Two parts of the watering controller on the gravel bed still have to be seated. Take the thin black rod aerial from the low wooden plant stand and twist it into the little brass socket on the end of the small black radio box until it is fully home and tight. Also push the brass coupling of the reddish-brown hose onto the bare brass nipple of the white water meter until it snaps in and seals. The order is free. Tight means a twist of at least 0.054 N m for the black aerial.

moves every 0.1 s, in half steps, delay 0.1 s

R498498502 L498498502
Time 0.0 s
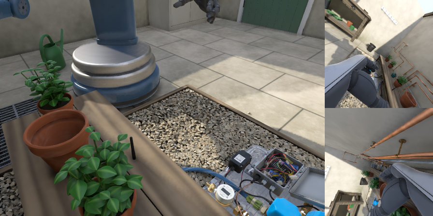C535 R366530382599499488489542410136t521485675i530648677m506649678r482650673l460647646e318542526 L532545495440525424421495561136t521515675i530352677m506351678r482350673l460353646e592437540

R498502502 L498502502
R498514502e502514498 L500514502e500516500
R500528500e502532496 L500528500e500530498
R500542500e502544498 L498542500e500544500
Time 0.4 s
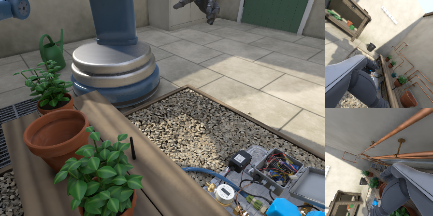C535 R366532382599499488489542410136t521484675i530648677m506649678r482650673l460647646e318543526 L532547495440525424421495561136t521515675i530352677m506351678r482350673l460353646e592438541

R498550500e502544500 L498550500e501554506
R498550502e502542500 L500550502e501552508
R500544502e502542500 L500542502e500546502
R500536502e502542498 L498536502e500540498
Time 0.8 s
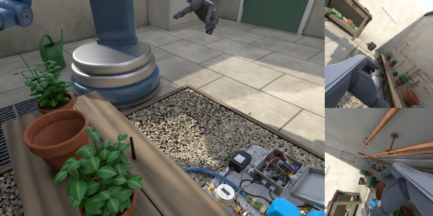C535 R366543382599499488489542410136t521484675i530648677m506649678r482650673l460647646e318552527 L533558495440525424421495561136t521515675i530352677m506351678r482350673l460353646e592449542

R498538502e502542498 L498538502e500540498
R498540502e502542498 L498540500e500542500
R500538500e500542498 L500538500e500540498
R500538500e500542498 L500538500e500540498
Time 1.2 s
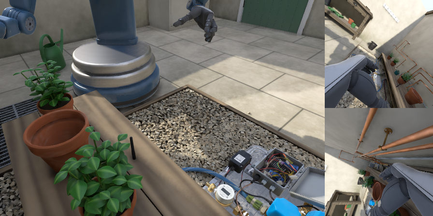C535 R366552382599499488489542410136t521484675i530648677m506649678r482650673l460647646e318561527 L532567495440525424421495561136t521515675i530352677m506351678r482350673l460353646e592457541

R498532500e500540496 L498532502e499536494
R498522502e498534496 L498522502e499526492
hold
hold
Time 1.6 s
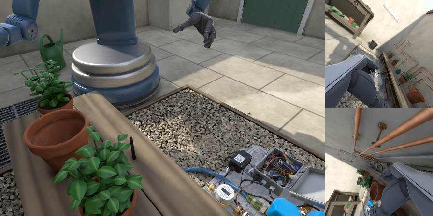C535 R366558382599499488489542410136t521485675i530648677m506649678r482650673l460647646e318570526 L532573495440525424421495561136t521515675i530352677m506351678r482350673l460353646e592465540

hold
hold
hold
hold
Li498500500m500514500r500505501
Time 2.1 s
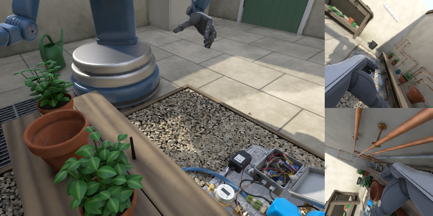C535 R366558382599499488489542410136t521485675i530648677m506649678r482650673l460647646e318570526 L532573495440525424421495561136t521515675i530352677m506351678r482350673l460353646e592465540

Li495500500m500549489r500533498l501518507
Li493500499m502578457r502581472l506560504
Li494500499m503568436r503584436l510588472
Lm503536447r503553427l508569436
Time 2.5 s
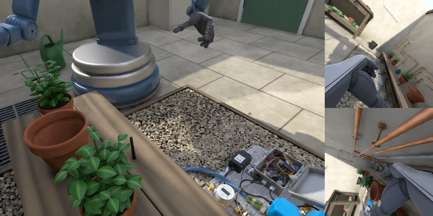C535 R366558382599499488489542410136t521484675i530648677m506649678r482650673l460647646e318570526 L532573495440525424421495561117t521516675i525352677m505403665r483390669l462377654e592465540

Ll503531439
Lm500503490r501500482l501502466
Lm500500493r500499495l501499494
Lr500500497l501500497
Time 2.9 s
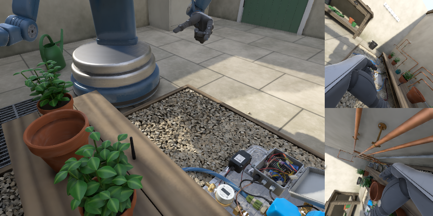C535 R366558382599499488489542410136t521484675i530648677m506649678r482650673l460647646e318570526 L532573495440525424421495561099t521516675i522352676m508439611r486443597l469446589e592465540

Lr500500498l501500498
hold
Ll500499498
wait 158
L497506490500506498500t500497501i500510502
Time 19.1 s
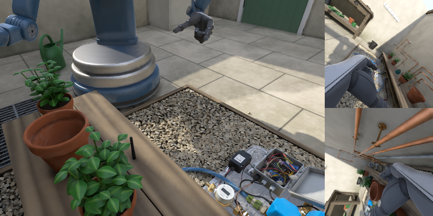C535 R366558382599499488489542410136t521484675i530648677m506649678r482650673l460647646e318570526 L532573495440525424421495561100t521516675i522352676m508438606r486443594l470445585e592465540

L493518477502514496500t500494501i500514502
L487530461503524492500t500491501i500515501
L484536450503530490500t500490500i500512500
L483542444505532487500t500490500i500510500
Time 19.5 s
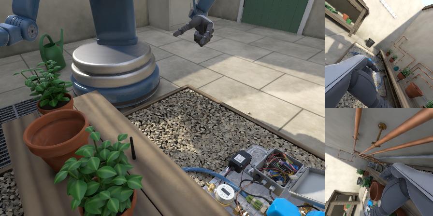C535 R366558382599499488489542410136t521484675i530648677m506649678r482650673l460647646e318570526 L531577491433527431427497569086t522509677i522366678m508438606r486443594l470445585e592465540

L483544442507534487500t500489500i500510500
L481544440506536485500t500489500i500511500
L481544440506536485500t500489500i500511500
L481544440506536485500t499489500i499511500
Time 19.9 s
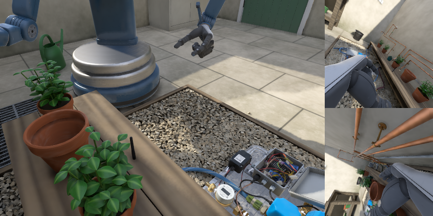C535 R366558382599499488489542410136t521484675i530648677m506649678r482650673l460647646e318570526 L525587479421534450447500585066t522496676i522379678m508438606r486443594l470445585e592467541

L481546440506534485500t499489500i499511500
L480546438504534483500t500488500i500511500
L480548436504534483500t500489500i500505500
L482548438506530483500t500490500i500504500
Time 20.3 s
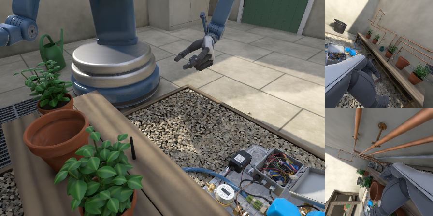C535 R366558382599499488489542410136t521484675i530648677m506649678r482650673l460647646e318570526 L520598467413542473471501596046t521483676i521393678m508438606r486443594l470445585e592476545

L483548440506524483500t500498500i500504500
L481548440506518483500i499500500
L476552436508512481500t500499500i499501500
L474558435508506479500t500495500i500501500e479580490
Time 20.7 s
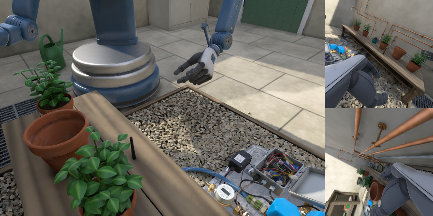C535 R366558382599499488489542410136t521485675i530648677m506649678r482650673l460647646e318570526 L516610455414551492491499600037t521476676i522396678m508438606r486443594l470445585e590492548

L474564433507500477500t500494500e476578485
L474568433507492477500t501482497i502518497m500500498r500500498l501500498
L472568435507482477500t503466491i504535490m501501495r500500496l501500496
L471566441507474475500t500497500i500502500m501500500r500499500l501500500
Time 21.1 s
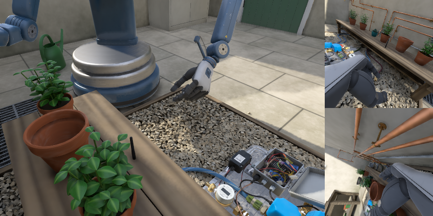C535 R366558382599499488489542410136t521484675i530648677m506649678r482650673l460647646e318570526 L510624441422562498492494600028t521468676i522400678m508438605r486443593l470444584e585508543

L472564449507468475500t499514503i498484503m500499502r500500502l500500502
L472558455505466477500m500499503
L475556463506466479500
L477554462506464479500
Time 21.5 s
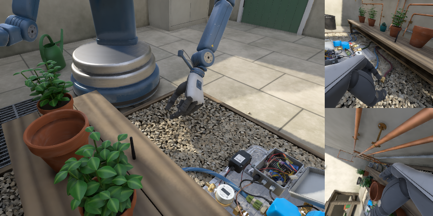C535 R366558382599499488489542410136t521485675i530648677m506649678r482650673l460647646e318570526 L505639429434574487472491596027t521467676i522400678m509438605r486443594l470444585e578525544

L475554463504464479500
L476556465504464479500e404616522
L475556463506464479500e396608506
L475554461506466481500e389602495
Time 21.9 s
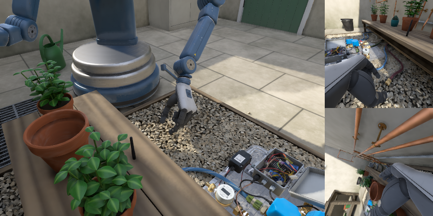C535 R366558382599499488489542410136t521484675i530648677m506649678r482650673l460647646e318570526 L501651420448582476449493586032t521471677i522397678m509438605r486443594l470444585e562548550

L473552463504468481500e384592488
L478550466504470481500e389576479
L481538472504474483500e407558477
L486528484503480488500e431540480
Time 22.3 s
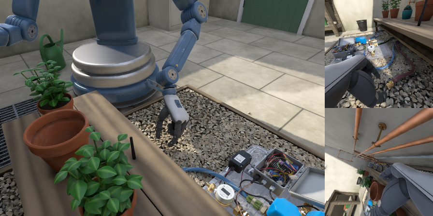C535 R366558382599499488489542410136t521484675i530648677m506649678r482650673l460647646e318570526 L497662410465589469430497572032t521471677i522397678m509438605r486443594l470444585e540566547

L493512493e461520491
L496504500
hold
hold
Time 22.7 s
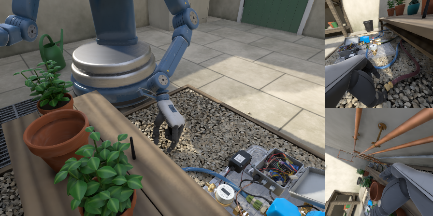C535 R366558382599499488489542410136t521484675i530648677m506649678r482650673l460647646e318570526 L495666408472591468424500565032t521471677i522397678m509438605r486443594l470444585e531571545

hold
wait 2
L502496502
hold
L500496500
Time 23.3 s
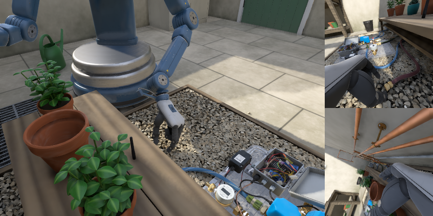C535 R366558382599499488489542410136t521485675i530648677m506649678r482650673l460647646e318570526 L495666408473591468424500565032t521471677i522397678m509438605r486443594l470444585e531571545

hold
Lt500498500
L497504494500498500500t500496500i500503500
L490514487500494500500t501492499i501506499r500500499l500500499
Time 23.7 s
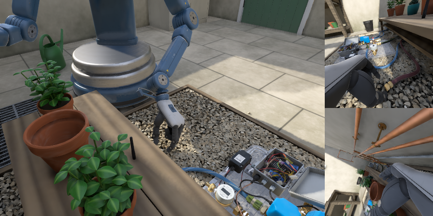C535 R366558382599499488489542410136t521485675i530648677m506649678r482650673l460647646e318570526 L495666408473591468424500565031t521470677i522397678m509438605r486443594l470444585e531571545

L483524480500492500500t502476495i503523495m500500497r500499497l500500497
L483530476500490500500t500499500i499501500m499500501r500499500l501500500
L485530478500492500500t500490498i500509498m499500499r500500499l501500499
L488526485t499513503i498488503m500500502r500500502l501500502
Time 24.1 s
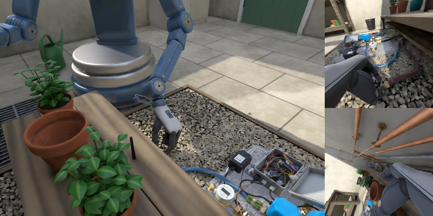C535 R366558382599499488489542410136t521484675i530648677m506649678r482650673l460647646e318570526 L492672403474590467421499561012t522457675i523409676m509438604r486442592l470444583e523574541

L495516495500498498500m500500501l500500501
hold
hold
Lt500501500
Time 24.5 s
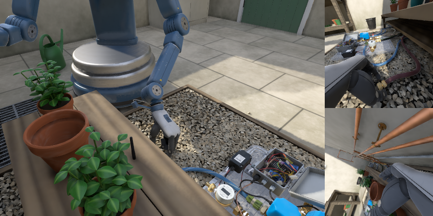C535 R366558382599499488489542410136t521484675i530648677m506649678r482650673l460647646e318570526 L491675402475591466420500560025t521466677i522401678m509438606r486443594l470445585e518575538

L500498500
L500500500
L500504500
L500506500
L500508500
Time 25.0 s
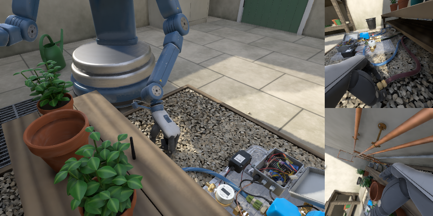C535 R366558382599499488489542410136t521484675i530648677m506649678r482650673l460647646e318570526 L491676402475591466420500560026t521466677i522401678m509438606r486443594l470445585e518576538

L500508502
L500498502
hold
hold
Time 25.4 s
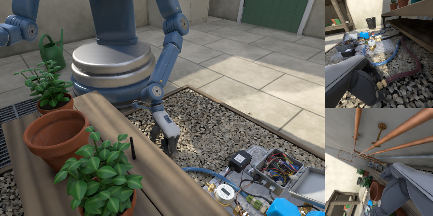C535 R366558382599499488489542410136t521484675i530648677m506649678r482650673l460647646e318570526 L491676402474591466420500560026t522467677i522401678m509438606r486443594l470445585e518576538

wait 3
Lt500497500i500503500
Lt500494500i500505500
Li500505500
Lt499494500i499506500
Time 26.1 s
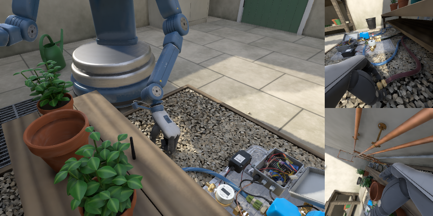C535 R366558382599499488489542410136t521484675i530648677m506649678r482650673l460647646e318570526 L491676402475591466420500560021t522463677i522404678m509438606r486443594l470445585e518576538

Lt499495500i499506500
Lt499495500i500506500
Lt500495500i501507500
Lt500494500i501506500
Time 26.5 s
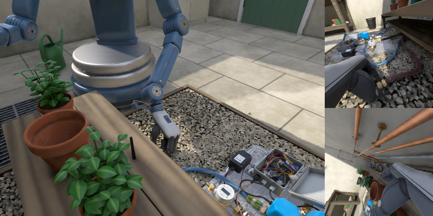C535 R366558382599499488489542410136t521484675i530648677m506649678r482650673l460647646e318570526 L491676402475591466420500560013t522458677i522411678m509438606r486443594l470445585e518576538

Lt500498500i501506500
L500498500t500492498i501507498m500500499r500500499
Lt501483494i502516494m500500496r500500496l500499497
Lt501477492i503520492m500501495l501499496
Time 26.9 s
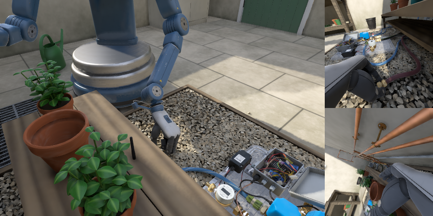C535 R366558382599499488489542410136t521484675i530648677m506649678r482650673l460647646e318570526 L491676402475591466420500560009t522457677i522414679m509438605r486443593l470445585e518576538

Lt501485496i502513496m500500495r500500496
Lt501488497i502511497m500500495r500500496l501499496
Lm500500496r500500496
Lt500489497m500500496r500499496l501499497
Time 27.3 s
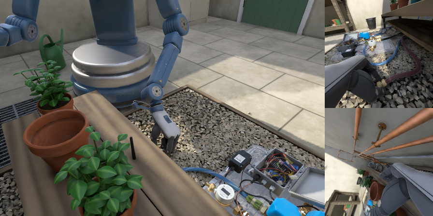C535 R366558382599499488489542410136t521485675i530648677m506649678r482650673l460647646e318570526 L491676402475591466420500560008t522456677i522414678m509438599r486442588l470443579e518576538

Lm500500496r500499496l500499497
hold
Lm500500496r499499496l500499497
Lm500500496r499499496l500499497
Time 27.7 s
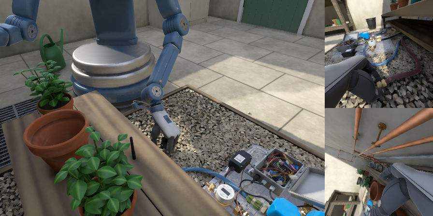C535 R366558382599499488489542410136t521484675i530648677m506649678r482650673l460647646e318570526 L491676402475591466420500560008t522456677i522414678m509438595r486442584l470442576e518576538

L502494502500502500500
L510480501502512498500t501489497m500499497r500498498l500499498
L520472502502520498500t501487497i502513496
L526474499502528498500t501484496i502516495m500499498
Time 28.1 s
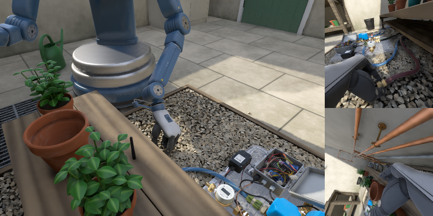C535 R366558382599499488489542410136t521485675i530648677m506649678r482650673l460647646e318570526 L492674402474591468423501564009t522456677i522414678m509437590r486440580l469440573e520575538

L522486499502534498500t501482495i502519494
L522490497502538496500t501479494i503521493
L522494499502538496500t501477492i504524491
L522494501502538498500t501475492i504525490e564450464
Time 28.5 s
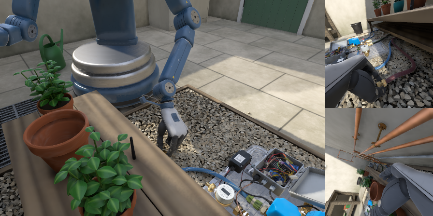C535 R366558382599499488489542410136t521484675i530648677m506649678r482650673l460647646e318570526 L496673402471592476440502580008t522455677i522414678m509436589r486440580l469440572e532568536

L522494501502536498500e563446458
L522492499502536498500t501476492
L520494500502538498500
L522494499502538498500
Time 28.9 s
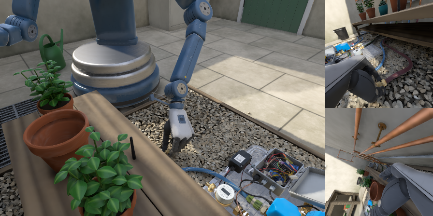C535 R366558382599499488489542410136t521484675i530648677m506649678r482650673l460647646e318570526 L500673403468593485463502593008t523455677i522415678m509436589r486440580l469440572e544558529

L520494500502536498500
L520492502504536498500
L520492502504534498500
L520492500502530498500
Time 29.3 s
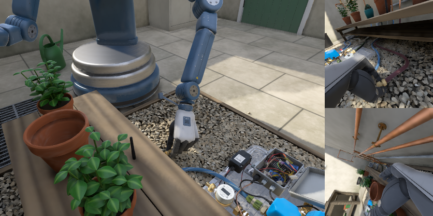C535 R366558382599499488489542410136t521484675i530648677m506649678r482650673l460647646e318570526 L504673403468594494488502599008t524455677i522415678m509436589r486440580l469440572e553546517

L516494502502526498500
L514494500502526496500t498476492
L516496500502528496500
L516500500502530498500
